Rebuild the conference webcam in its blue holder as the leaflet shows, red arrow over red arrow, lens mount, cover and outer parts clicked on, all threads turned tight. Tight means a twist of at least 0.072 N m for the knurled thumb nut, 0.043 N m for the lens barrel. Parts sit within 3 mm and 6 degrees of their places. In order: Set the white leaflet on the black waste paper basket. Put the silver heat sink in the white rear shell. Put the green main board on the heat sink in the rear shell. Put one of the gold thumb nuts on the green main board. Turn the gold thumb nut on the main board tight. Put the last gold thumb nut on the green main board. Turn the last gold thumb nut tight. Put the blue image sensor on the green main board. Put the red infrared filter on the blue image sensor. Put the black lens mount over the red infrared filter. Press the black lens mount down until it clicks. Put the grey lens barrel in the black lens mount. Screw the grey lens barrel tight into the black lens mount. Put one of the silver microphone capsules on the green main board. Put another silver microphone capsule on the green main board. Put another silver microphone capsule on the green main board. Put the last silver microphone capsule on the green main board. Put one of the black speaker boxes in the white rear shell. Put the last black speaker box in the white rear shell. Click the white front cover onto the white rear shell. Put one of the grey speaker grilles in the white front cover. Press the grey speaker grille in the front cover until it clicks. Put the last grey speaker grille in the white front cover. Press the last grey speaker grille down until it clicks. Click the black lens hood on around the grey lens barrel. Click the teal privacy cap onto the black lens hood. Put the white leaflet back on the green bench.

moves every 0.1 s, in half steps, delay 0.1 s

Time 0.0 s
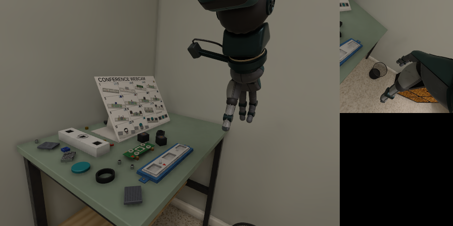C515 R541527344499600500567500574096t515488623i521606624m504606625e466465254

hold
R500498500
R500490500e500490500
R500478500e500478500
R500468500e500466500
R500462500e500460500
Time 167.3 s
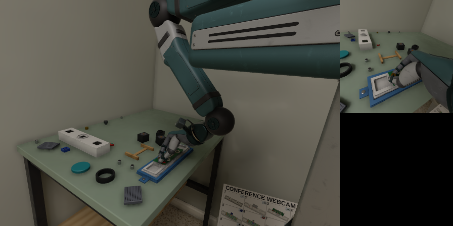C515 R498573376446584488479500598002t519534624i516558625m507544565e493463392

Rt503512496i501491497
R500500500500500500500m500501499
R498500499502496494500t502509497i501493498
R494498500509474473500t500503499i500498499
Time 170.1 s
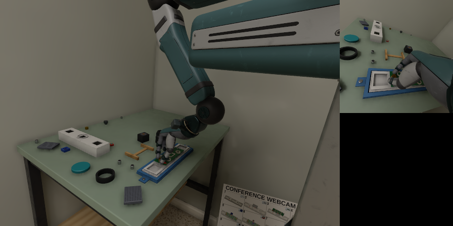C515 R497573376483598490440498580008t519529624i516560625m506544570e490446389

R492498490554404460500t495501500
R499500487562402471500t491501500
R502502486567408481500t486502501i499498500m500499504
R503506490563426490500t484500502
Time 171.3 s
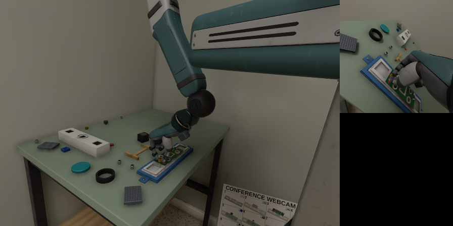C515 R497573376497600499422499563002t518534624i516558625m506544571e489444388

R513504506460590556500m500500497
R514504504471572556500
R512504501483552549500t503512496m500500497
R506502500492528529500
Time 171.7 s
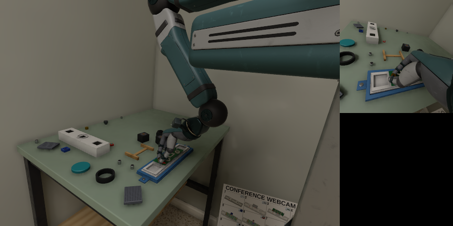C515 R498573376459590486467500594002t518534624i516558625m506544568e492456392

hold
R500500500499502502500t503513496m500500497
hold
hold
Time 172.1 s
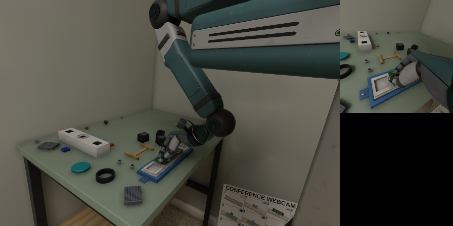C515 R498573376446583488479500598002t519534624i516558625m506544565e493463392

Rt503512496m500501499
R498498499505490489500t502508498i501494499
R492498500514466464500t500501500i500499500m500500501
R487496501523442446500t500498500i500502500m500499501
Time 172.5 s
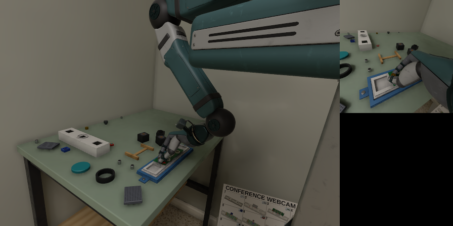C515 R498573376449585488476499597003t519534624i516558625m507545563e493462392

R486496498532422440500t499497500i499503500
R487496494542410445500
R490498489550404453500i500502500
R495498488555402463500
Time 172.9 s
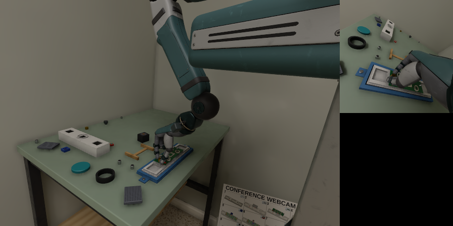C515 R497573376497600499423498564008t524530624i515561625m507544564e488443387

R499502487563404473500t492500500
R501504488566414484500t485502501i500497500m500500510
R503506488560432493500t483499502
R501506498535462499500
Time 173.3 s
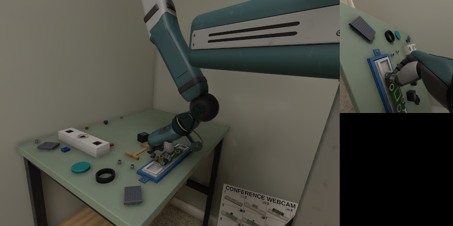C515 R497572375500590544400499502000t528539622i516560625m507543569e483452380

R498504506489512501500
R493500513451554504500t497504499i501494498m500500499
R496498515435578512500t500511496i501490496m500500497
R500498515434592522500t503514495
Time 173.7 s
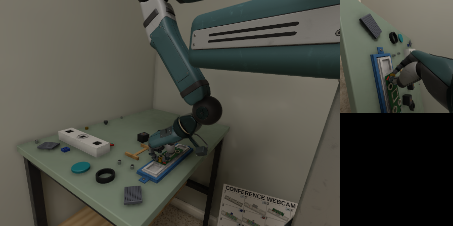C515 R497573375503593537401499511003t516533624i516559625m507544574e485448382

R503500513440596532500t503514495i502490497m500500497
R507500512447598542500t502513496m500500497
R512502509453596552500m500500497
R513504506462584556500t501508498i501494498m500500499
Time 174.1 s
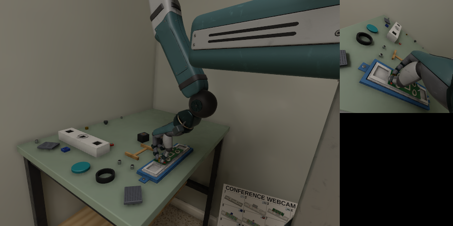C515 R497573376490599493432499573001t519535624i516558625m507544570e490445389

R512504501474564553500t500501499i500499499m500500501
R508504500489534532500t499498500i499502500m500500502
R499500502505488489500t500497500i499502500
R491496502521448454500
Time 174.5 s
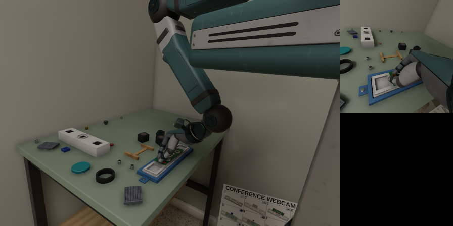C515 R498573376452587487473500596003t519533624i516559625m507544570e493460392

R488496499534422441500
R487496494542408445500i500501500
R490496491550404453500
R495498488555402463500t495502499
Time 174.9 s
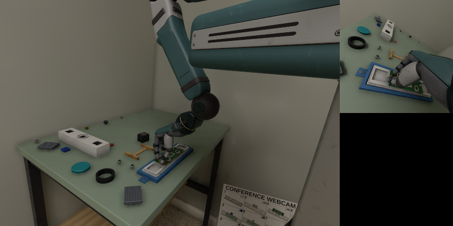C515 R497573376492600495429498570007t522531624i516560625m507544570e490445388

R499502487563404473500
R502504486566414484500t488502501i500497501m499500504
R504506486560432493500t495499500i500499500
R502504492535464499500t498504499i501495498m500500501
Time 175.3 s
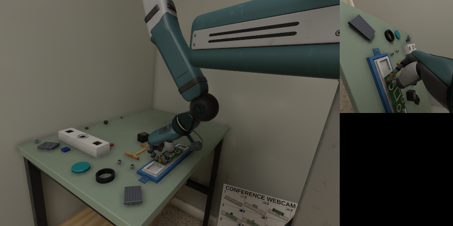C515 R497573375500590544400499502005t517532624i516560626m506544572e483452380

R498500501487512501500t500510497i501491496m500500497
R496498509450554503500t500508498i501495498
R496496514435580512500t501508498i501495499m500500497
R501496513434592522500t502509497i501494498m500500497
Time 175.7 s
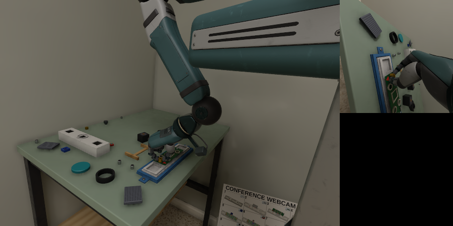C515 R497573376505595531402499518003t515533624i516558624m506544571e486445383

R505498512440596532500t503511497i501493498m500500497
R508500510446596540500m500500497
R513502507453594552500t502511497i501491497m500500497
R515504506462586558500m500500497
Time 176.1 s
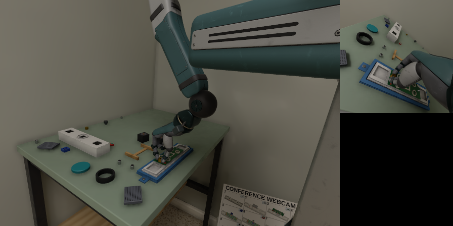C515 R497573376485598490438499579002t516534623i516558624m506544567e491448390

R514504502473566555500i501490497m500500497
R510504501484544543500
R506502500494520523500t501511497m500501498
R504502501498506506500
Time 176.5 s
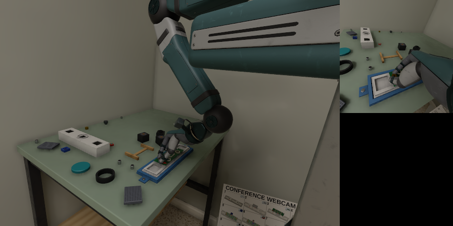C515 R498573376447584488478500598002t516534624i516558625m506544564e493463392

hold
hold
R494498500511474474500t500507498i501495498
R489496501520444447500t500501500i500499500
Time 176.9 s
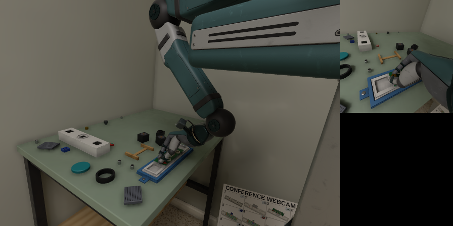C515 R498573376448584488477500597003t517534624i516557625m506545563e493460392

R486494498531424438500t500498500i500502500
R487496494541410440500t499497500i500503500
R490498491549404449500
R494498490554402459500
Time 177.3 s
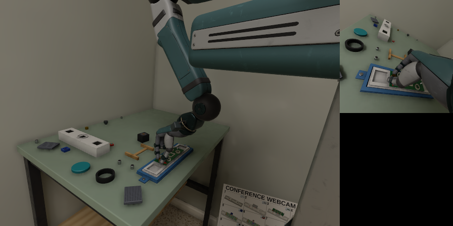C515 R497573376489599493433498574006t521531624i516559625m506545563e490446389

R499500487562402469500t491499500
R502502486568406479500t486502501i499498501m500498511
R503504488563424490500t485499502i500498501
R502506492548450498500t494497500i499501500
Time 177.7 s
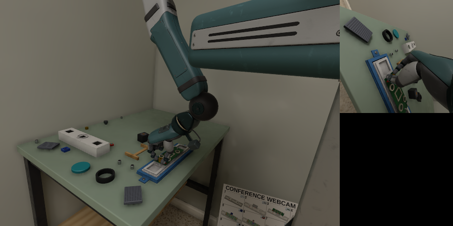C515 R497573375502591541400499506004t518533624i516560625m507543569e484451381

R498502499504496501500t500503498i501497498m500501502
R496498507461542500500t500509497i501493497m500500497
R496496514438572508500t501510497i501492497
R498496514433588517500t501511497i501492497m500500497
